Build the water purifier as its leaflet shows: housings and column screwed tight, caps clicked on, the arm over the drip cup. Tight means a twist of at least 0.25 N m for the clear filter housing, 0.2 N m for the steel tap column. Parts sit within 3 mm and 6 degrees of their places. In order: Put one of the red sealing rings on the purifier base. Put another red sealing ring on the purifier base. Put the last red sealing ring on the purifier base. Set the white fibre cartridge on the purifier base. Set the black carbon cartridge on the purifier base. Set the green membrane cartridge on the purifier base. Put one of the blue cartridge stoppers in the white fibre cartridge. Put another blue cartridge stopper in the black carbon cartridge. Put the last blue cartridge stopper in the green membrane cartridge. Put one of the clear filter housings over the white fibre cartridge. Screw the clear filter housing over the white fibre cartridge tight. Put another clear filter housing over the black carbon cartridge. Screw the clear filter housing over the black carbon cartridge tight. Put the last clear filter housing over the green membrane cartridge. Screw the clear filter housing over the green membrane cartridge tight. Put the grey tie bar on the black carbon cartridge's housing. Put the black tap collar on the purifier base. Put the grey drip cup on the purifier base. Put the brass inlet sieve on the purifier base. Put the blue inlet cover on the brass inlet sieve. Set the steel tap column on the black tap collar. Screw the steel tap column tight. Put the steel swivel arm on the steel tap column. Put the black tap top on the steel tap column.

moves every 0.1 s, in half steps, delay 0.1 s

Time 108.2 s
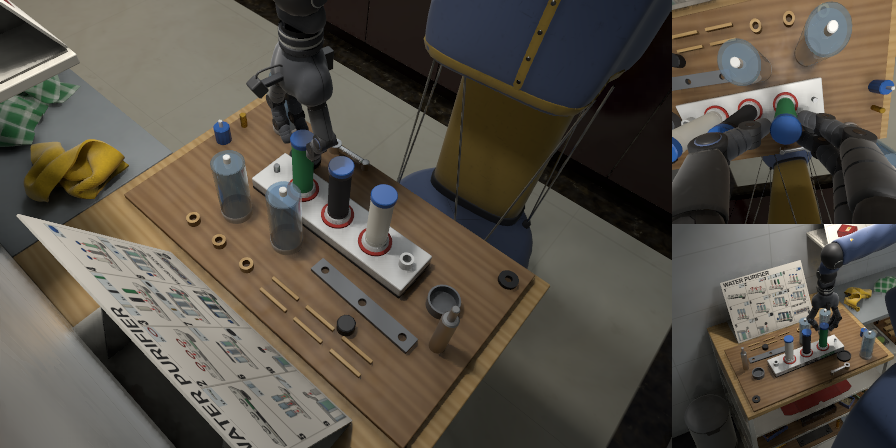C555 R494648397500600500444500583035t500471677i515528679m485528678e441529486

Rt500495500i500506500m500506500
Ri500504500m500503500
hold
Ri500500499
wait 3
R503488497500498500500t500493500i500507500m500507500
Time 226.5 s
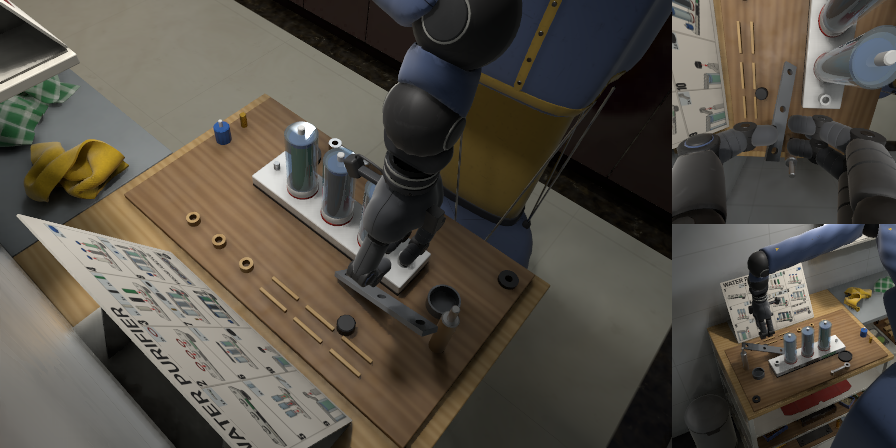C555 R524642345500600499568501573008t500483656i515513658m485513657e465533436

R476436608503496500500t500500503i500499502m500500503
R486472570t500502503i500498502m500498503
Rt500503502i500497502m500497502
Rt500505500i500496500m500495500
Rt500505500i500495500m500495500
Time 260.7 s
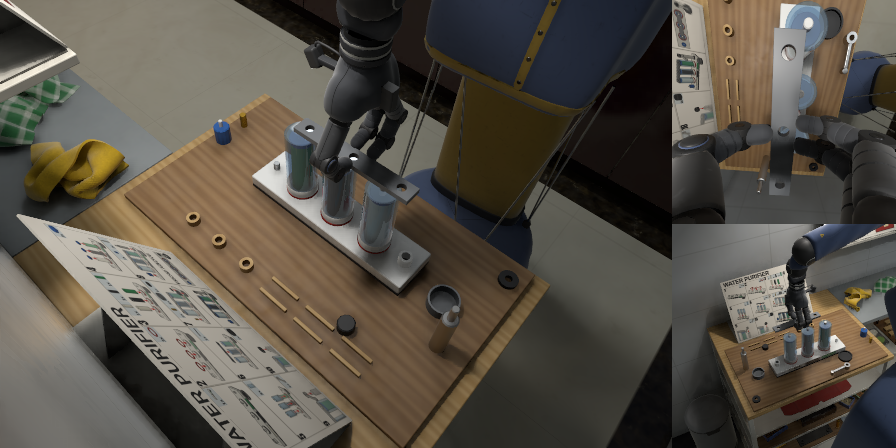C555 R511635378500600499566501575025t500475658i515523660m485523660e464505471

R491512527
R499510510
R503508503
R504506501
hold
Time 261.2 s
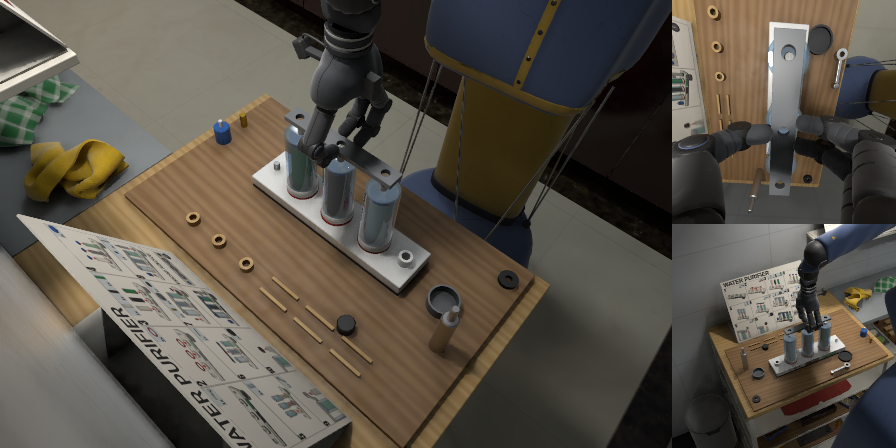C555 R509639384500600500566500575025t500475658i515523660m485523660e461507473

R501500501
hold
R503498500
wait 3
R504498501
R503502503500502503500
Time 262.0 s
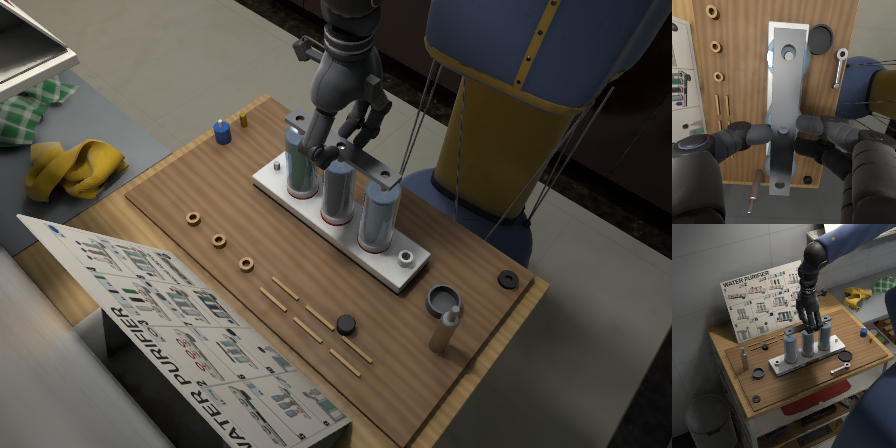C555 R509639384500600500566500575025t500475658i515523660m485523660e461507472

R503504503
R503506500
R503506500
R503506500
R503504500
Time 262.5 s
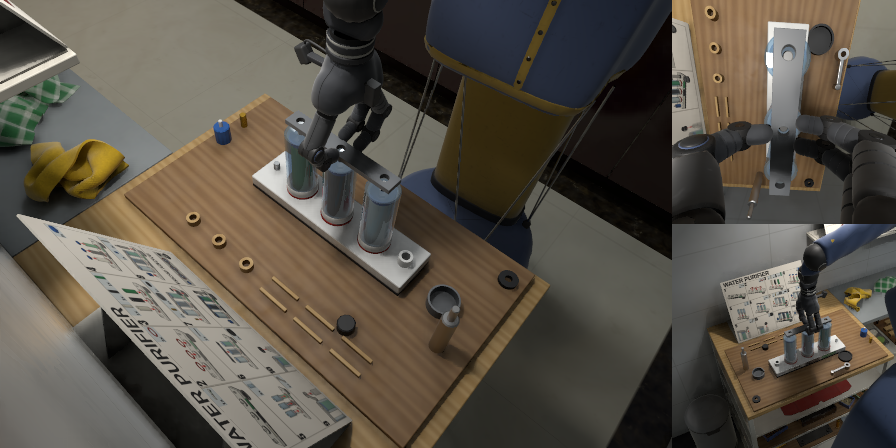C555 R509641384499600500567500575025t500475658i515523660m485523660e461508471

R504506501
R504506501
R503506500
R503506500
R503506500
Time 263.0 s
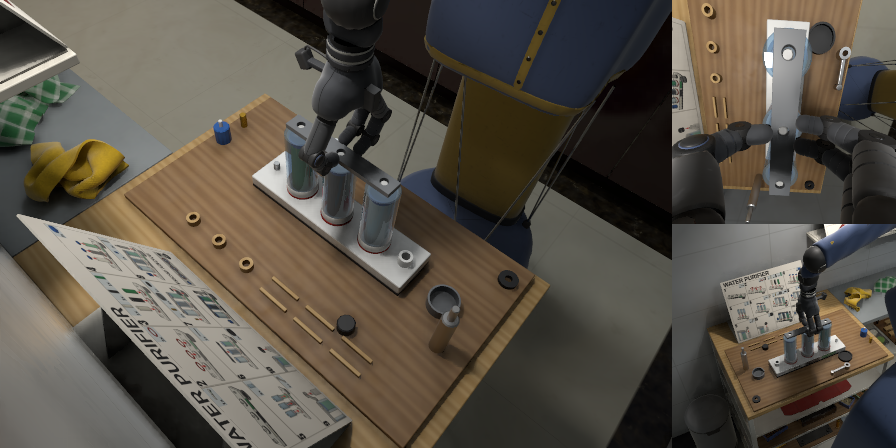C555 R509644384499600500567500575025t500475658i515523660m485523660e460509470

R503506500
R501506501
R501504501
R503498500
hold
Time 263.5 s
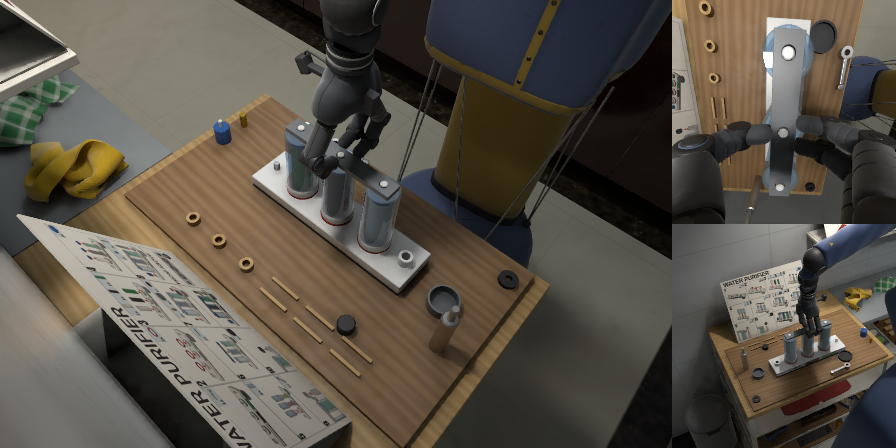C555 R509645384499600500567500575025t500475658i515523660m485523660e460510469

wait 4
Rt500503499i500497498m500497498
R501498501t500501500i500499500m500499500
Rt500499500i500501500m500501500
Rt500498500i500502500m500502500
Rt500496500i500504500m500504500
Rt500496500i500504500m500504500
hold
Rt500499500m500503500
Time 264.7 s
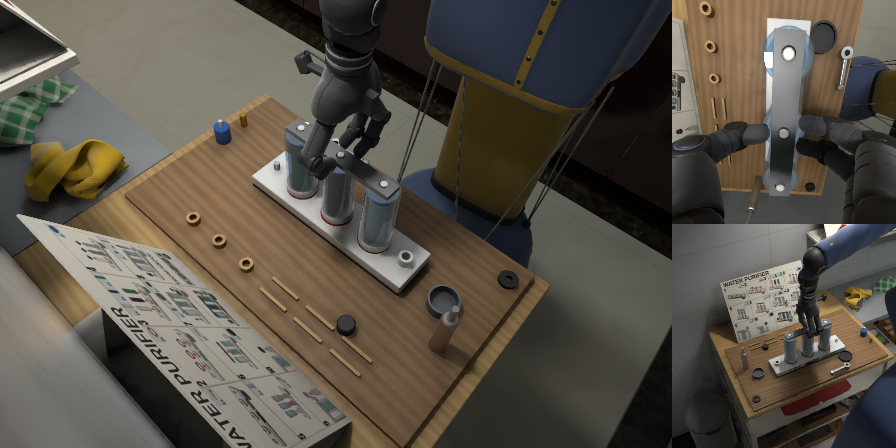C555 R509645384499600500567500574034t500470658i515527660m485527660e460510470

Ri500502500
Rm500502500
Rm500501500
hold
Rm500500501
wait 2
R511490497t500498500i500502501m500502501
R525480491m500503500
R553468479i500502500
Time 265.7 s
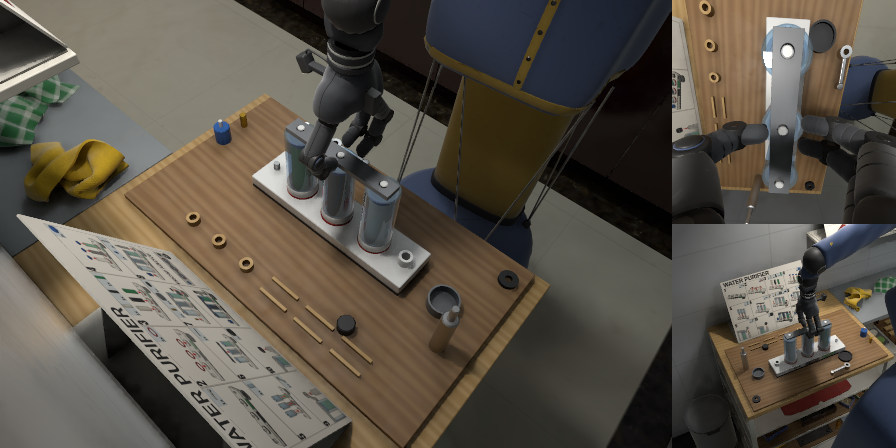C555 R511643383499600500567500574038t500469658i515529660m485529660e461509469

R583460469i500501500m500501500e542478460
R601470462e553482443
R611488457e555494428
R615516456499500499500e552510414
R615540456e552526403
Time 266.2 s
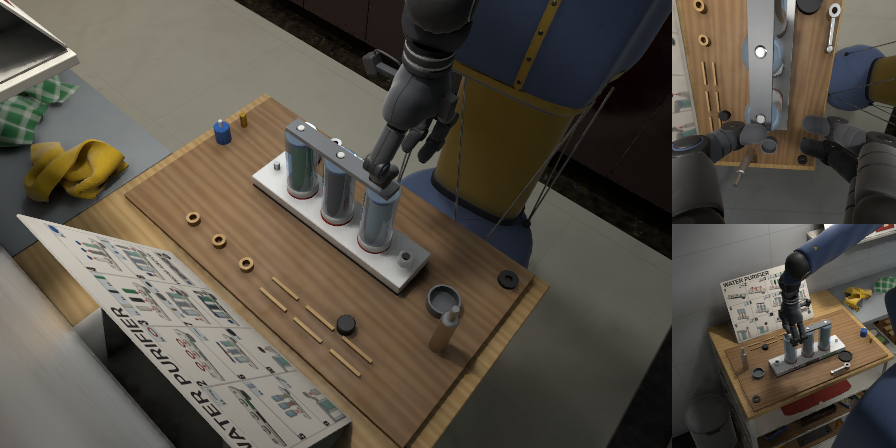C555 R537639373498600500567501574039t500468658i515530660m485531660e476505451

R614574457e552548389
R612600456e556568379
R614614454e562580376
R614618457e567586381
R605610460499502499500e568584396
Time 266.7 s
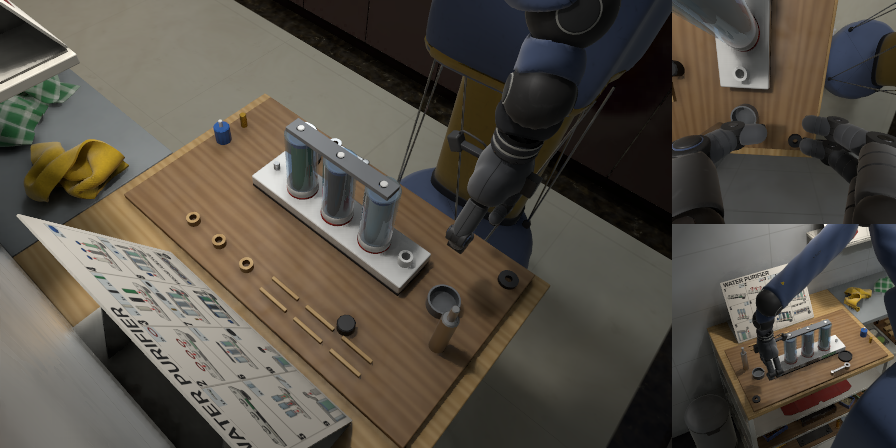C555 R567666360499600501567500574039t500468658i515530660m485531660e495522419

R591596466e561578414
R562564479e541554446
R531534491
R510512496
hold
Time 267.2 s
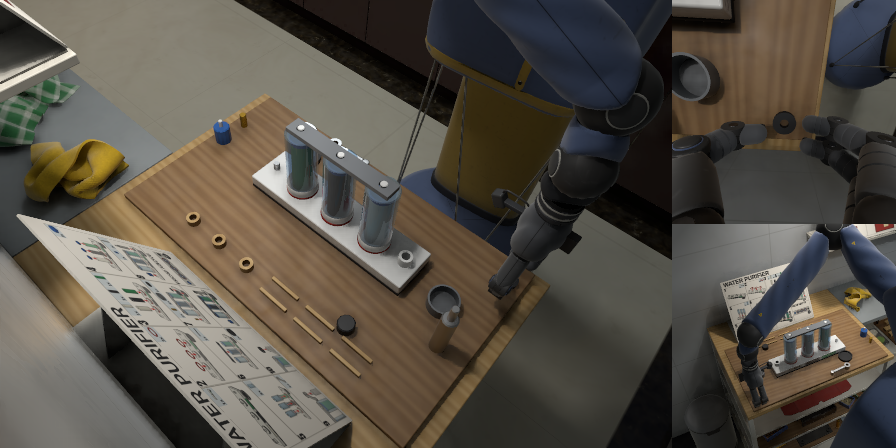C555 R582681355499600501567500574039t500468658i515530660m485531660e506534405

R500498500
R501498501
hold
hold
R501506501499500499500
R500514503
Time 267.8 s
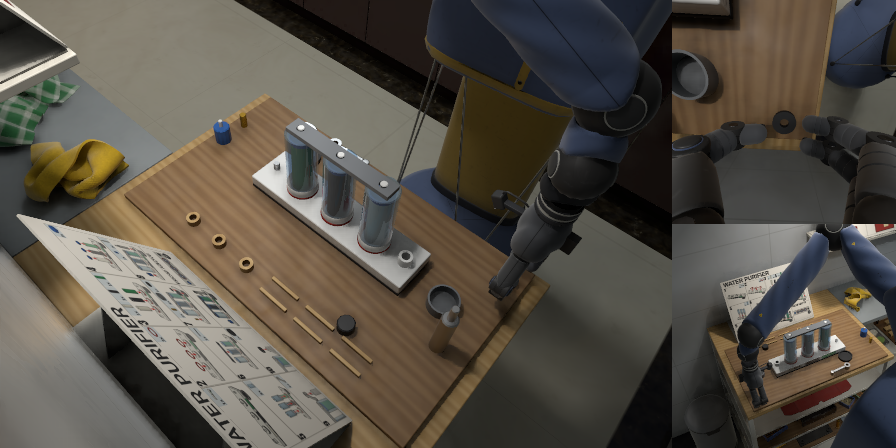C555 R582682355500600500567500574039t500468658i515530660m485531660e506535405

R500518503
R501518501t500505501i500496500m500496500
R501514501i500495500m500495500
R501508501t500505500i500495500m500495500
Rt500503500i500495500m500495500
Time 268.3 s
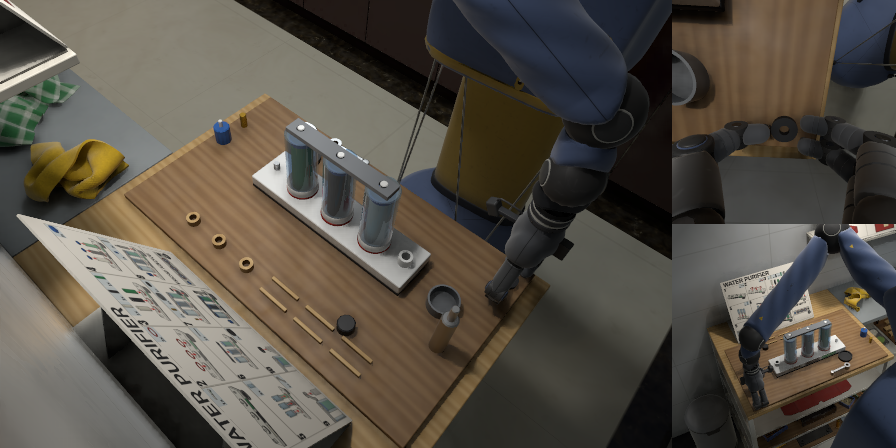C555 R581686355500600500567500574031t500473659i515526660m485526660e505538403

Rt500502500i500495500m500495500
Rt500502500i500495500m500495500
Rt500503500i500495500m500495500
Rt500504500i500495500m500495500
Rt500499500i500500499m500498500
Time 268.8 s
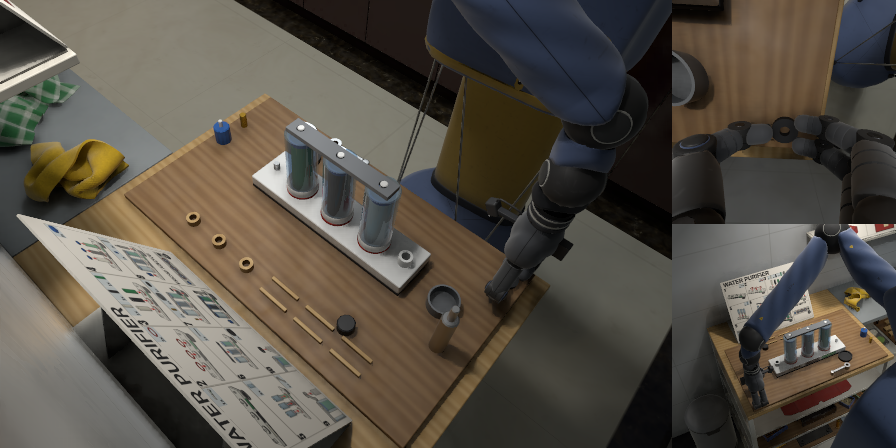C555 R582686355500600499567500574023t500475659i515521661m485521661e505538404

R503500500t500501498i500498498m500498498
Rt500504497i500496498m500497498
Rt500505497m500496497
Rt500504498m500497498
hold
R501498501
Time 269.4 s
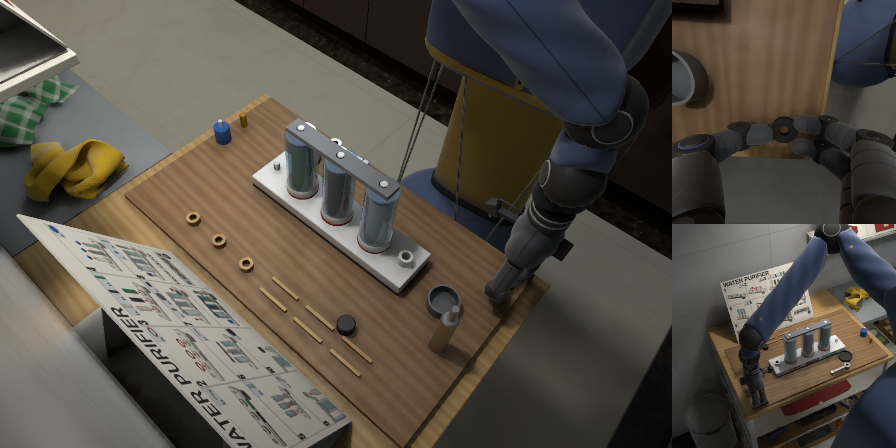C555 R582686355500600499567500574022t500475658i515521660m485520660e505538403

R501492501
R501484501i500496498
R501478501
R501476501t500506498i500495498m500495499
R496476504e495484511
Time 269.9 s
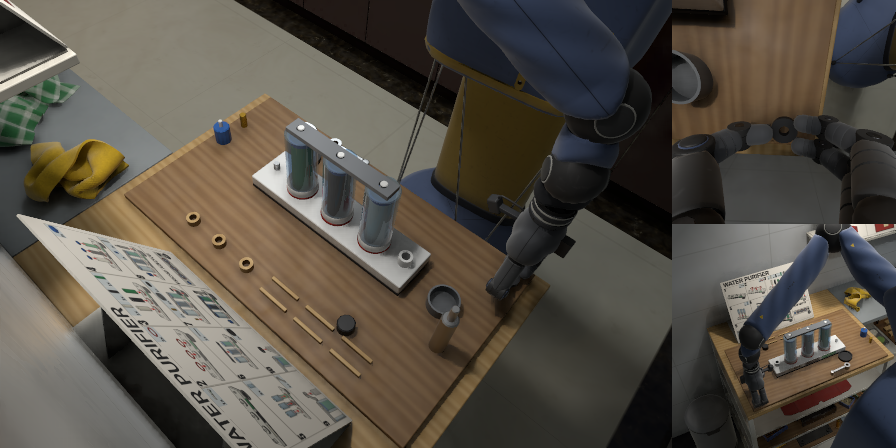C555 R581683355500600499567500574022t500475658i515521660m485520660e504536405

R485474510e485480519
R457448525i500494498m500495498e458462543
R427416538501504499500e432440573
R406392551t500506497i500494497
R396380558501504501500m500495497
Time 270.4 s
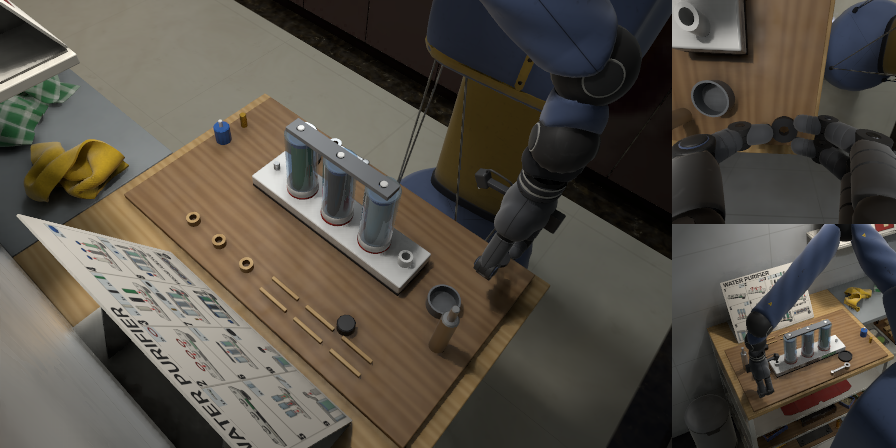C555 R570669361501600499569500573022t500475659i515520661m485520661e491522421

R392376560501506501500e420424631
R393378558e429430637
R392394557503504500500e436444633
R393414556503506500500e441460624
R395446557503506503500e442480608
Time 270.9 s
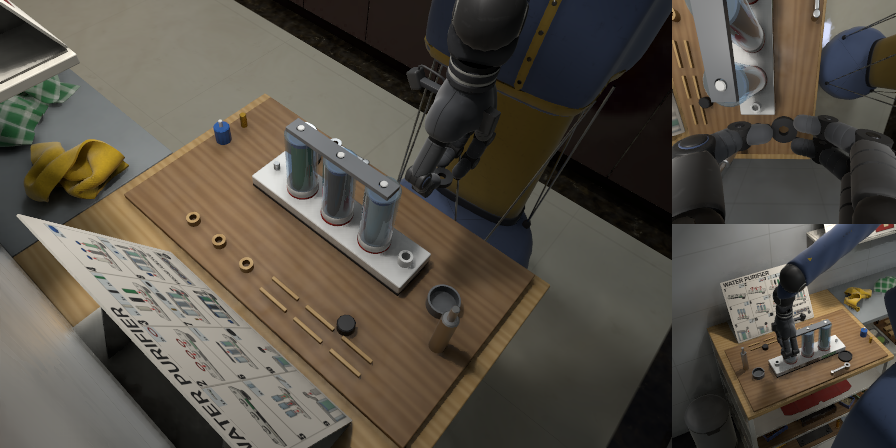C555 R540638377501600499572500570022t500475659i515520660m485520660e472505458

R393476558503506503500e442498597
R395494557e444508593
R393498558501504501500e448512591
R393498558501506501500e451516591
R395498557501506501500e453518591
